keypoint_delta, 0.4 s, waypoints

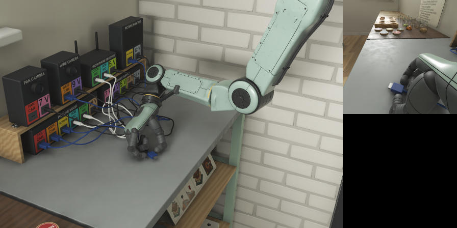R -45 708 1083, 31 85 -42, -80 0 -60, 16, tips 23 31 128, 23 81 130, 8 52 89, -13 48 80. Base. Camera 707, 1 46 89, 100 -2 0

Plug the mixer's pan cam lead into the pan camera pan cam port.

R499504500497498496508498504t500505500i501495500m500500500r500500500 B500500500
